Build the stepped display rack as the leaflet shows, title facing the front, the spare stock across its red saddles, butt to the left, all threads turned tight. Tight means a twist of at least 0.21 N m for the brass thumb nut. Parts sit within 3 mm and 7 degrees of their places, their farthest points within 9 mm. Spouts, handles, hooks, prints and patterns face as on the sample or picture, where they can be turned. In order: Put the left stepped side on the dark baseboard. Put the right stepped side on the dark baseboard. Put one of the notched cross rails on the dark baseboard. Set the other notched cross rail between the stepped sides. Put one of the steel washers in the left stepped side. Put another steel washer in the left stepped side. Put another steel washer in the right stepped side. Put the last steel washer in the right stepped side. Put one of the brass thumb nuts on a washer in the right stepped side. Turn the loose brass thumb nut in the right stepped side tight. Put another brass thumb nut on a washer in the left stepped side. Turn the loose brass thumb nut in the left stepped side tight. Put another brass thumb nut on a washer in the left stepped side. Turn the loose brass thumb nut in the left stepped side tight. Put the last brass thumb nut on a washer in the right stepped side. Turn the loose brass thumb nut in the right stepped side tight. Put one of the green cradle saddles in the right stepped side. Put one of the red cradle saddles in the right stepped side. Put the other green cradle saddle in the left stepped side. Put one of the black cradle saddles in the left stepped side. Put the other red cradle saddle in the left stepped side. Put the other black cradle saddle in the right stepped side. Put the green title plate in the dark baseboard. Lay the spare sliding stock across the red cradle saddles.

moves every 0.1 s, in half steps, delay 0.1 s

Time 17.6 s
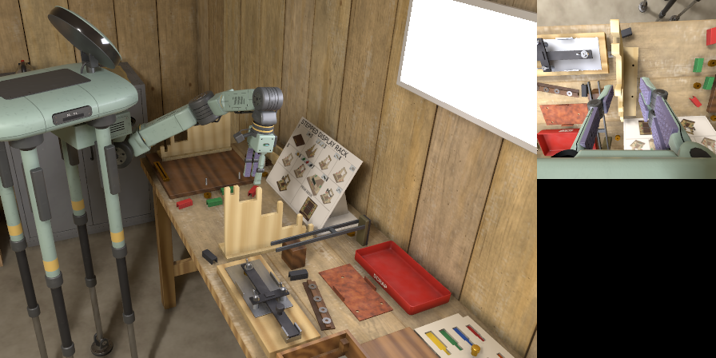C529 R502695603487599496462499592042e458669671

R505502497
hold
hold
R503514503
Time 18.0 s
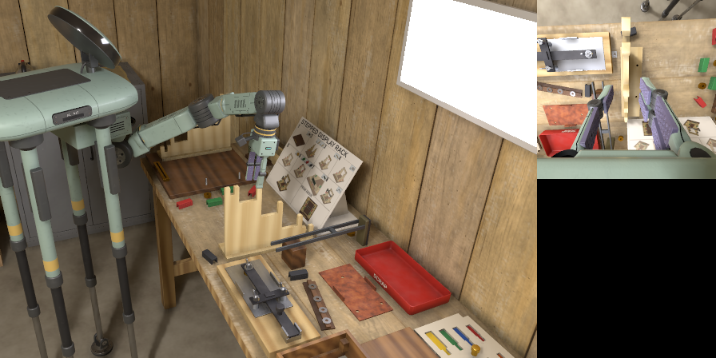C529 R503696601487599495462500592042e458669668

R505534503
R507562504
R508580502500500500482
R505576503
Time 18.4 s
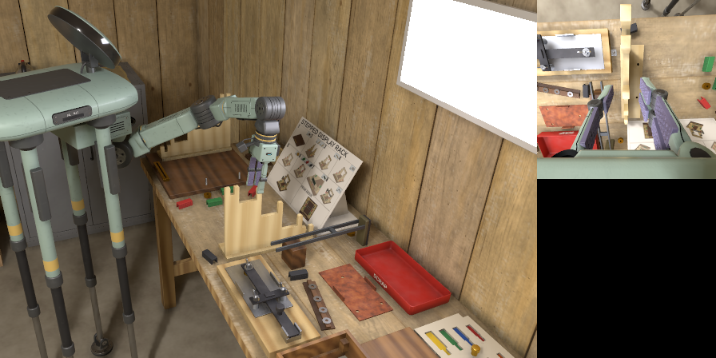C529 R504703601488599495461500592042e460672672

R503554503
R502536500
R500524498
hold
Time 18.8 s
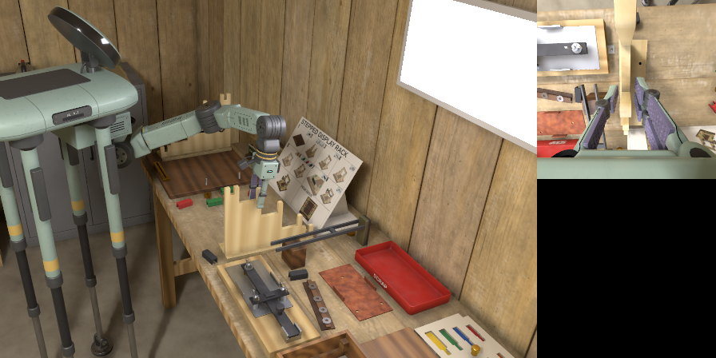C529 R505716601488599495461500592024e462678676

R500502500
hold
R500500500498500500476
hold
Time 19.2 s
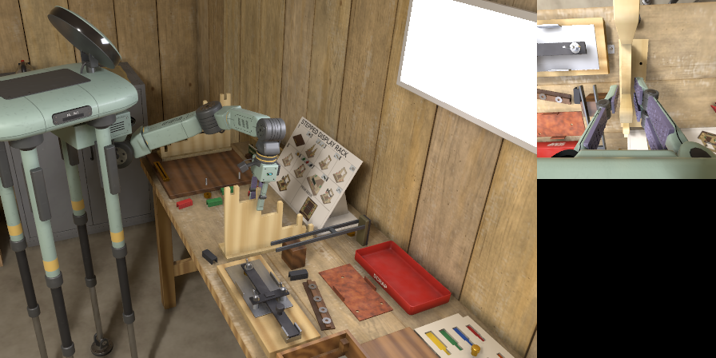C529 R505717601488599495462500592024e463679676

hold
hold
hold
hold
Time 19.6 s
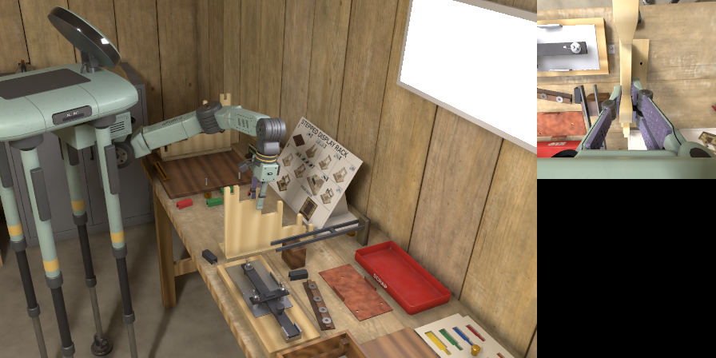C529 R505717601488599494461501592012e463679677

hold
hold
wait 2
R500486500
R500472500
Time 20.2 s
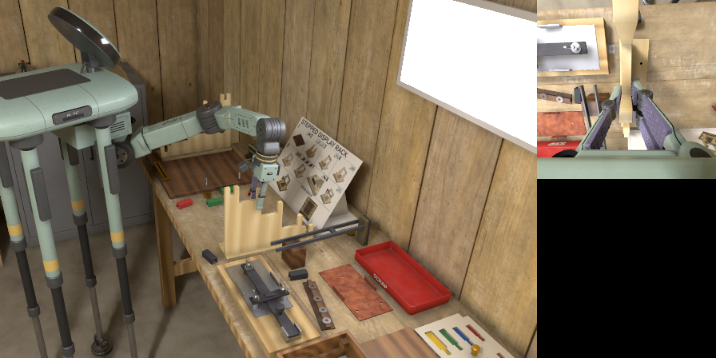C529 R505717601488599494461501592012e463679677

R498462502500498500500
R497462505502492500500
R495462513502482500500e486474509
R491464523500470498500
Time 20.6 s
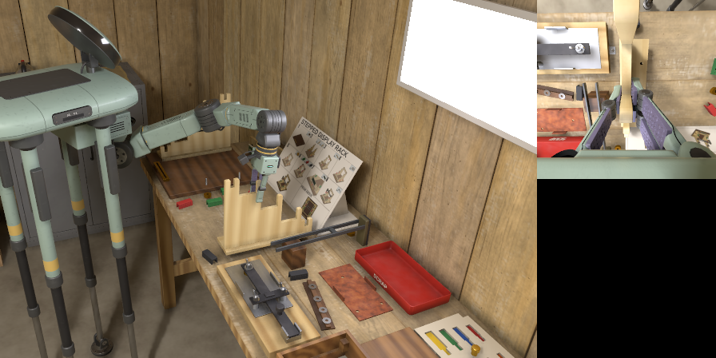C529 R504710602487599494457500590012e462676675

R484464535500466498500
R479464542500464500500
R478466546500462500500
R477468548500464500500e488494557
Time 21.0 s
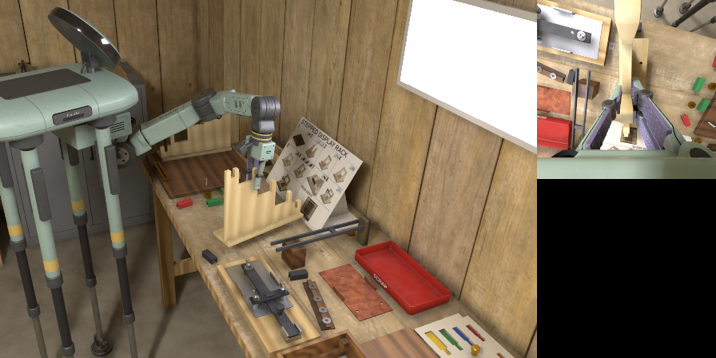C529 R501703610490599491435500576012e458670685

R477466550502464500500
R479468553502464500500
R477470552500466500500e484496556
R476470556500464500500e486504558
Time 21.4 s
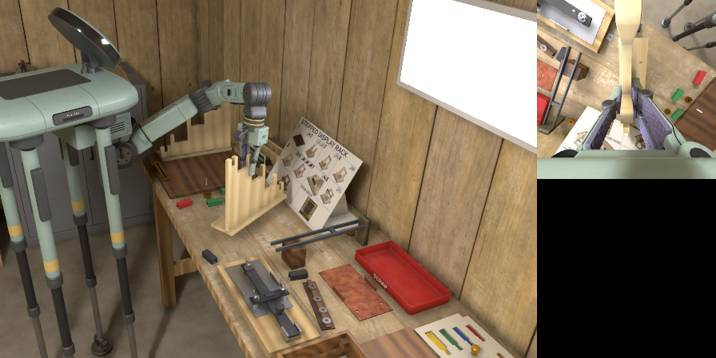C529 R496697621493599489417500555012e454667697

R478472557500464502500e476494556
R478472555500464502500e475494552
R479472553500464500500e480504547
R480474555502462500500
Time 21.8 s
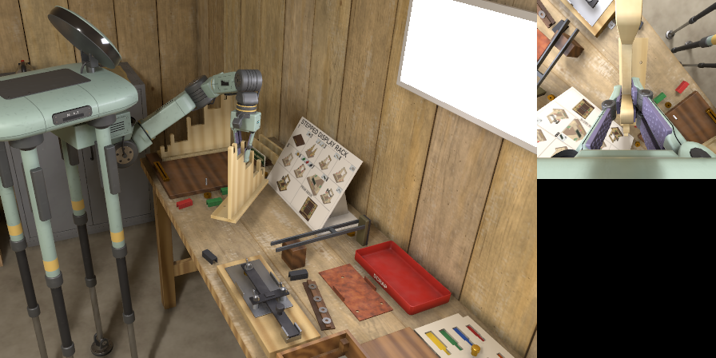C529 R491692632496599486405501530012e450667710

R480476553502464500500
R481476551502464500500
R485478552500464500500
R487482550500464500500e474500537
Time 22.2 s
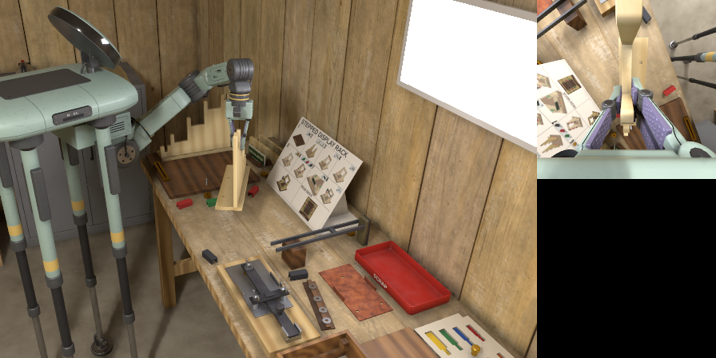C529 R487687644500599486400500502012e442665720

R490486549500464500500e482512535
R490490547500464500500e476506534
R490492549502464502500
R489492551502464502500
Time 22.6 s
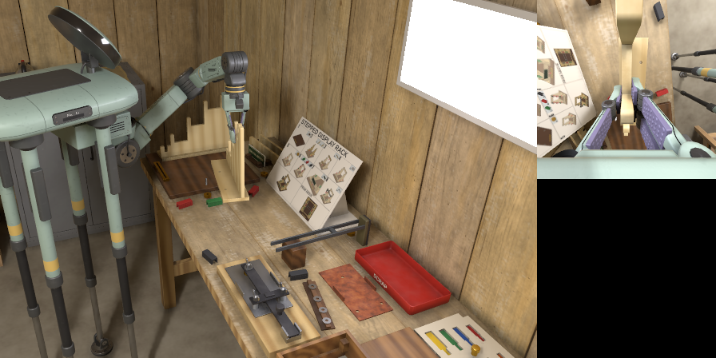C529 R484685654504599486403501475012e437666728

R491496551500464500500
R491500551500464500500
R491500553502462500500
R489502553502464500500
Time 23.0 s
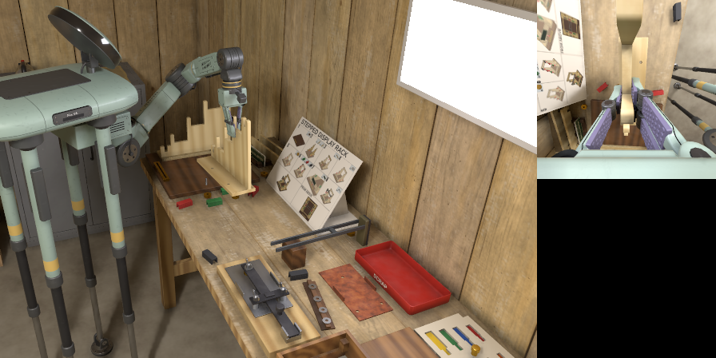C529 R482685666507599488414500449012e428664736

R489504553500464500500
R490504555500464502500
R490506557502462502500
R488506557502464500500
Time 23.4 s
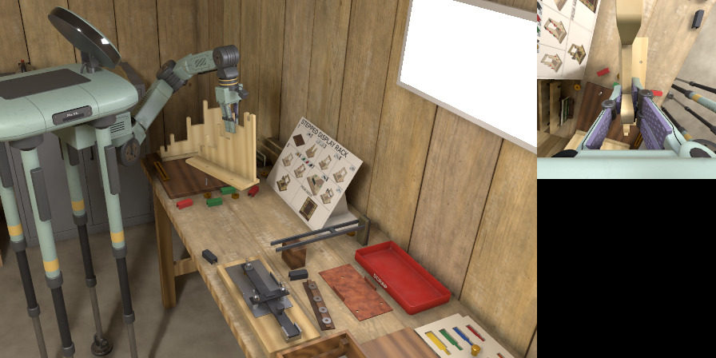C529 R480687678510599490432500427012e418664742

R486506556500464500500e471522531
R486506558500464502500e477530530
R487508559500464502500e466516525
R486508558502464500500
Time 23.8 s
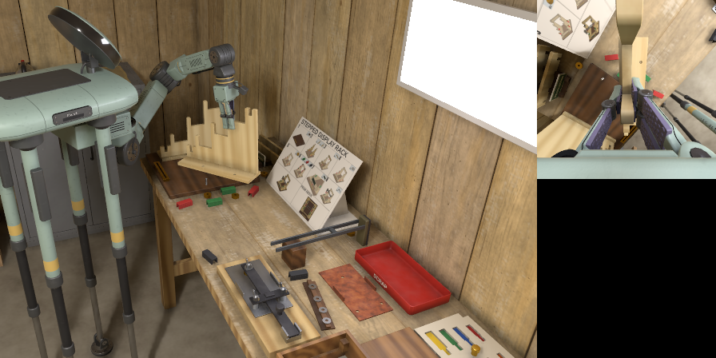C529 R477689690512599493454500411012e410667748

R485508560502462500500
R485510560500464502500
R486510558500464502500
R486510558500462500500
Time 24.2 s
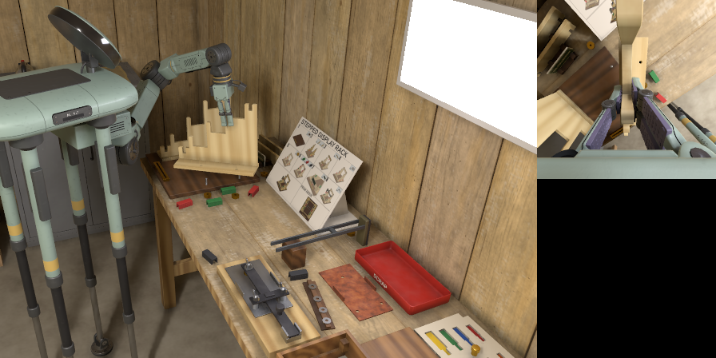C529 R474692703514599497481500402012e400668752

R485510560502462500500
R485512560500464500500
R486512558500464500500
R484514558500464502500
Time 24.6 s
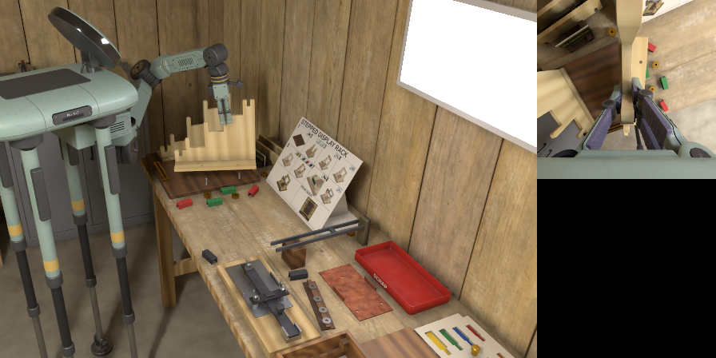C529 R471695716515599501510500400012e390668755

R484516556500464502500
R486518556500464500500
R488518545502470500500
R491518531500478502500
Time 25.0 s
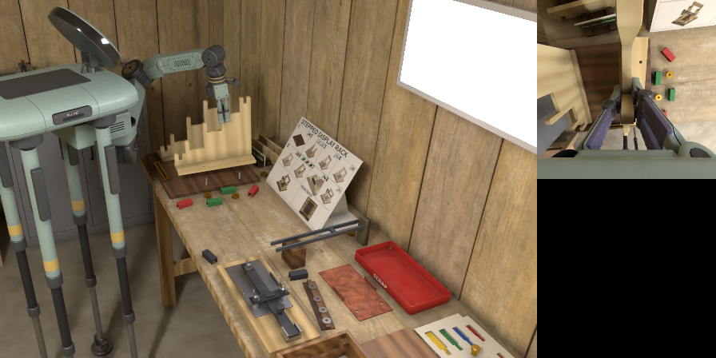C529 R468699728514599505536500407012e381669756

R495508515
R499500506500498500500
hold
R498496498
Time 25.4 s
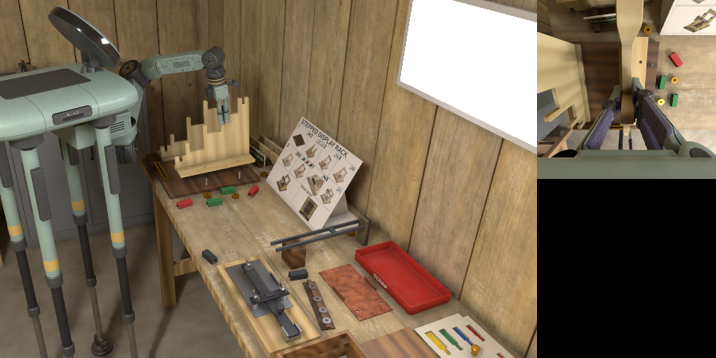C529 R467701731513599506542500409012e378669756

R499496496
R502498490498500502500
R507500479
R513502466497500503500
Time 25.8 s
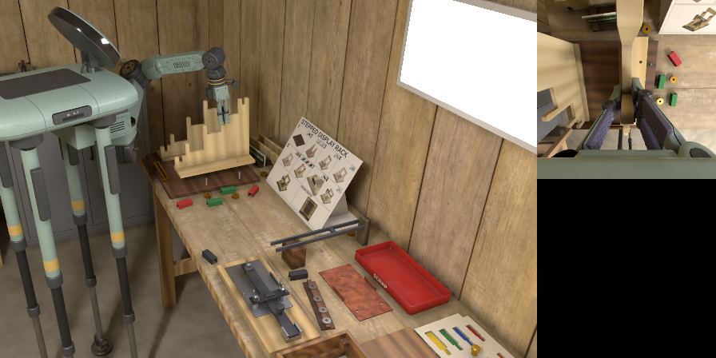C529 R467702730512599505542500409012e379669756

R515504456497500503500
R512504462495500503500
R507502475e520504500
R504498489498500502500
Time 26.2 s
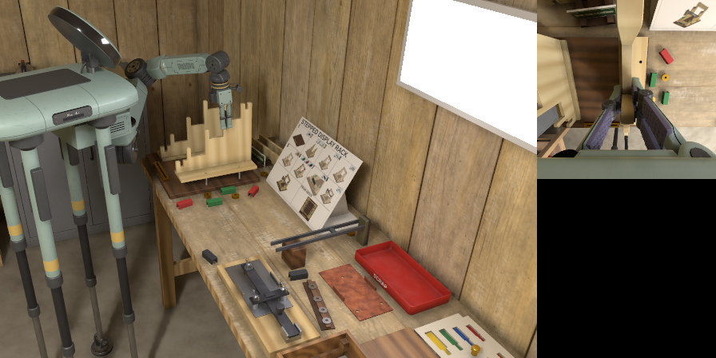C529 R470703722510599503542499409012e384667755

hold
hold
R498496500
hold
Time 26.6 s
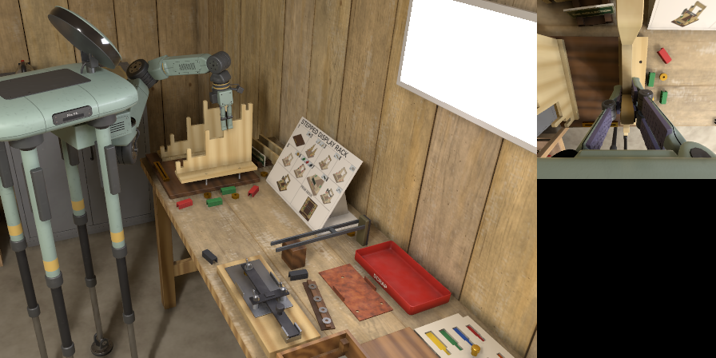C529 R471703721510599503542498409012e386668755

hold
R500500502
R499504504
R500506502
R500508500
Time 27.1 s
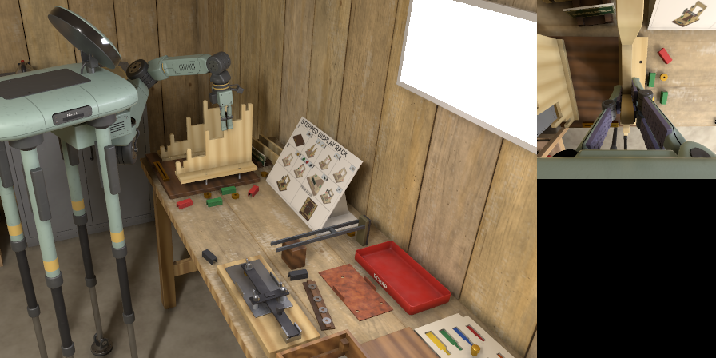C529 R471704721510599503542498409012e386668755

R500512500
R498514500
R498516500
R500516498
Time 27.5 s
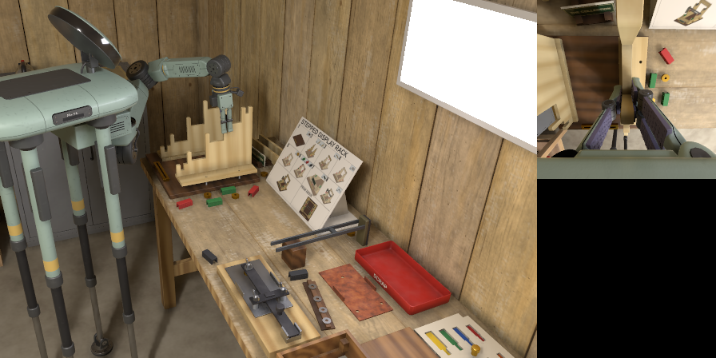C529 R471707721510599503542498409012e385670756

R500516500
R500514500
R498510500
R498506500
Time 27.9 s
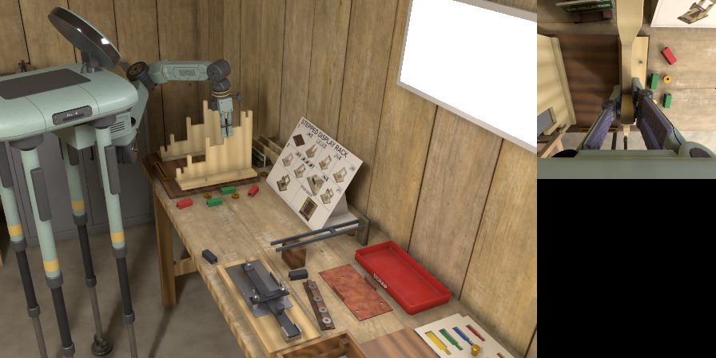C529 R471711721510599503542498409012e385671757

hold
R500498500
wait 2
R500502500500500500516
hold
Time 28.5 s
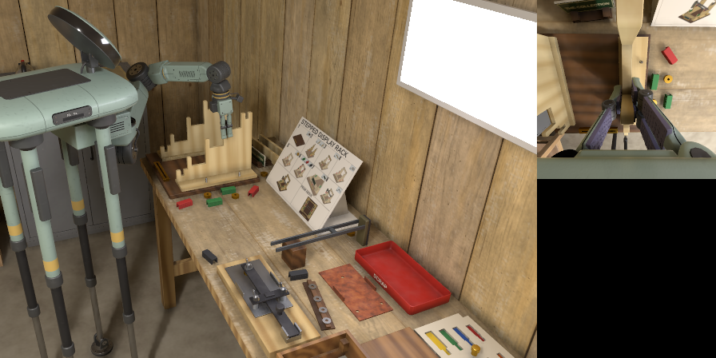C529 R471712721510599503542498409012e385672757

hold
R500500500
hold
hold
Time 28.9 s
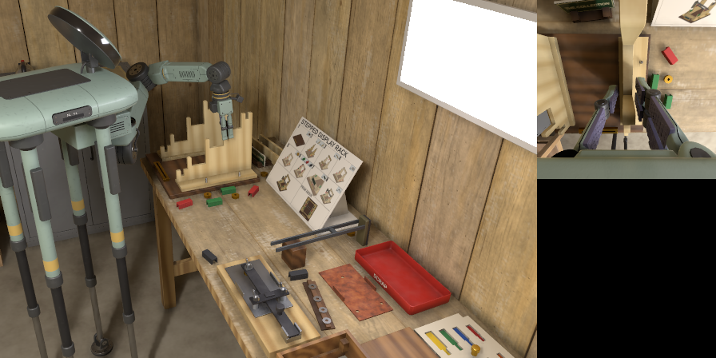C529 R471713721510599503542498409028e385672757

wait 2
R497486497
R493470496
R487444495
R483424492
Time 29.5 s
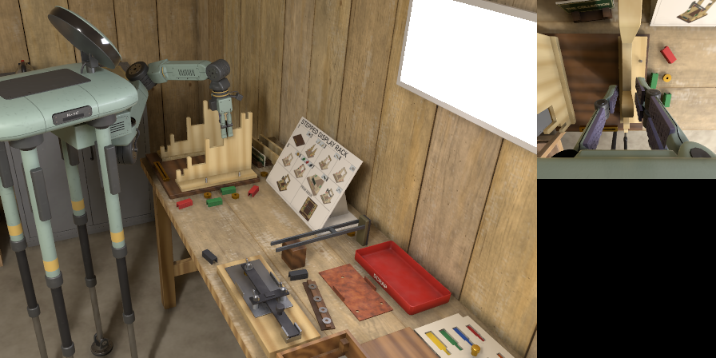C529 R470709721510599503542498409028e385670757

R483426492
R485438495500498502508
R490454500500492502500e509492494
R494460507500484502500e518504502
